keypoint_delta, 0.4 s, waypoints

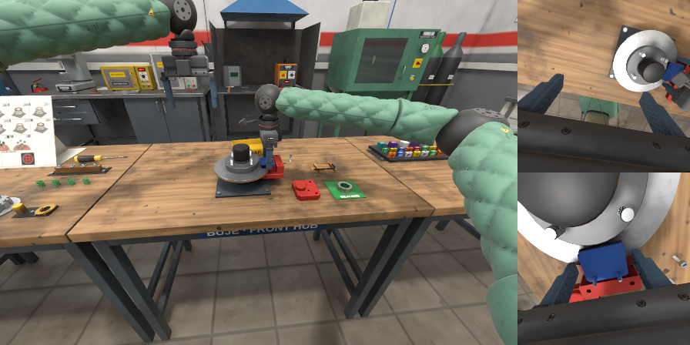R 32 323 606, 0 100 0, -9 0 100, 78. L -193 121 581, 0 100 0, 99 0 10, 110. Base. Head -6 31. Camera 410, 0 53 85, 100 0 0

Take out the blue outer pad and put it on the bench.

R500497500496501530502501473 L500500500 B500500500
